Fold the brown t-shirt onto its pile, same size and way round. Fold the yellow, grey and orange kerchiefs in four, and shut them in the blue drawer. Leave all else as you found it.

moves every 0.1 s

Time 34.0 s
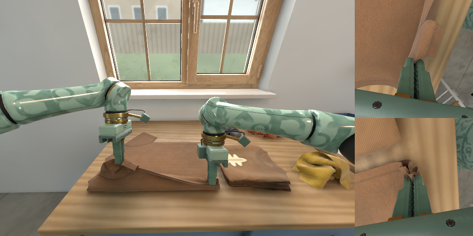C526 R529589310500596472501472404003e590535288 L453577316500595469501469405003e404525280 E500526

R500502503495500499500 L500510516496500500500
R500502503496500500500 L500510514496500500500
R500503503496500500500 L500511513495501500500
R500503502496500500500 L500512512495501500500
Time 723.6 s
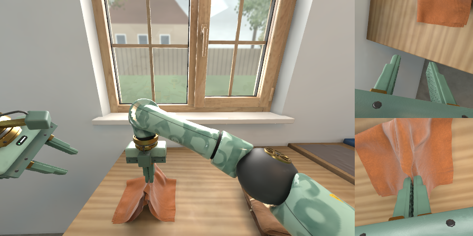C517 R480579324500600500600500501002e540542291 L430553311519581556501557418040e368541241 E500517

R503483496
R503483496
R504485496
R504487497
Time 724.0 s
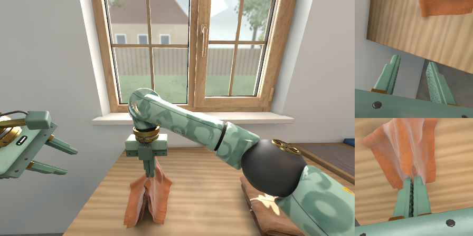C517 R481572323500600500600500501002e542538290 L430553311519581556501557418040e368541241 E500517

R503490497
R502493497
R501496498
hold
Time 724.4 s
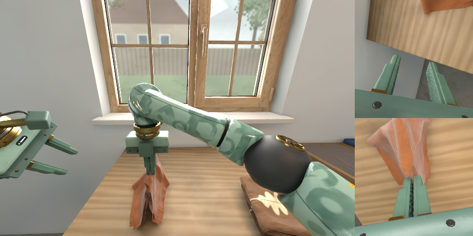C517 R482570322500600500600500501002e542536290 L430553311519581556501557418040e368541241 E500517

hold
hold
R502497498
R504495497
R507491495500501499500
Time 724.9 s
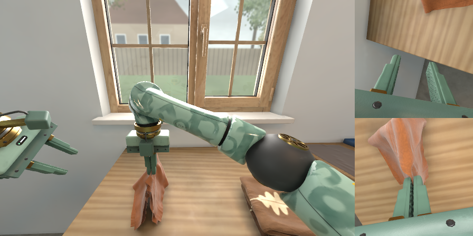C517 R483569322500600500600500501002e543535290 L430553311519581556501557418040e368541241 E500517

R508489494
R510488492
R512487491
R513487490
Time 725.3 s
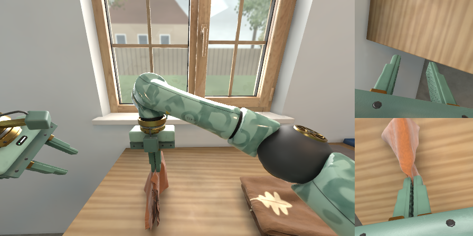C517 R487563319500600501600500501002e548531290 L430553311519581556501557418040e368541241 E500517

R514488490
R514490489
R514490489
R515490488
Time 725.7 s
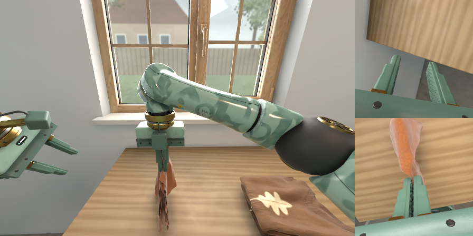C517 R492560315500600501600500501002e555527290 L430553311519581556501557418040e368541241 E500517

R515491488
R514493489
R512494490
R509496492
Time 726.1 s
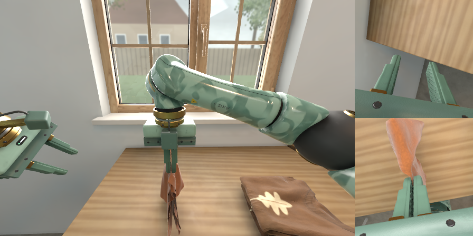C517 R498557310500600500600500501002e562524289 L430553311519581556501557418040e368541241 E500517

R507497494
hold
hold
hold
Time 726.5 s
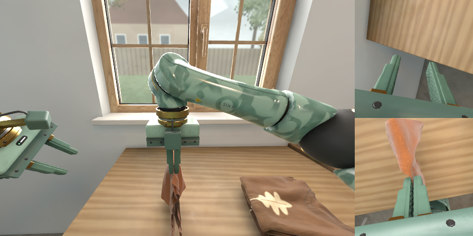C517 R499556309500600500600500501002e564523289 L430553311519581556501557418040e368541241 E500517

hold
hold
hold
hold
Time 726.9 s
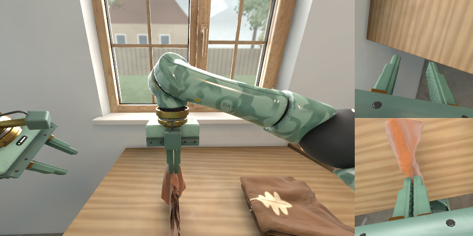C517 R499556309500600500600500501002e564523289 L430553311519581556501557418040e368541241 E500517

hold
hold
hold
hold
B496499495
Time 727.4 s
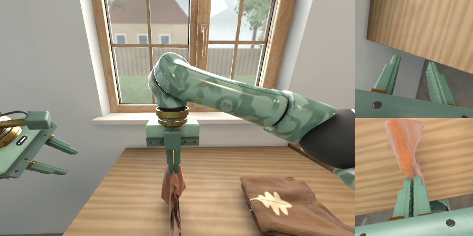C517 R499556309500600500600500501002e564523289 L430553311519581556501557418040e368541241 E500517

B486497482
B471496465
B457494449
B449494439
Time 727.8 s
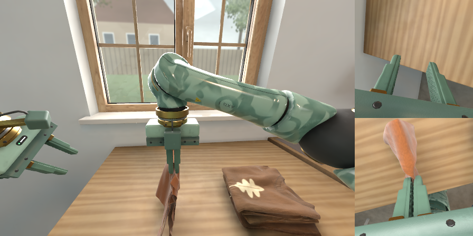C517 R499556309500600500600500501002e567523284 L430554311519581555501556417040e370541241 E500517

B449493437
B453494442
B463495455
B477496472
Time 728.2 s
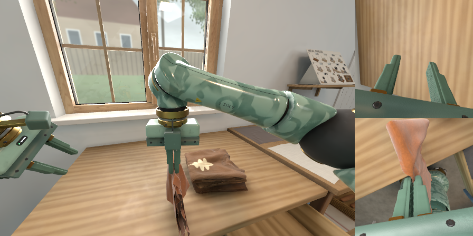C517 R499556309500600500600500501002e565524287 L429553311519581556501557418040e369541242 E500517

hold
hold
hold
hold
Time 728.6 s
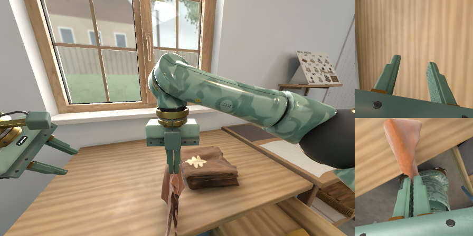C517 R499556309500600500600500501002e564523288 L430554311519581556501556417040e368541241 E500517

hold
hold
hold
hold
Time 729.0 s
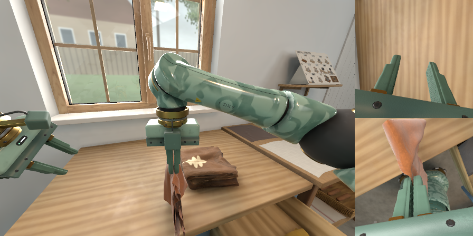C517 R499556309500600500600500501002e564523289 L430553311519581556501557418040e368541241 E500517

hold
E499501
E486516
E463544
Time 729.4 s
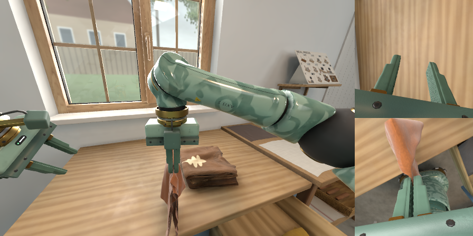C518 R499556309500600500600500502002e563523289 L429553310518581556502557418040e368541240 E499518

E437577
E419599
E416602
E431584
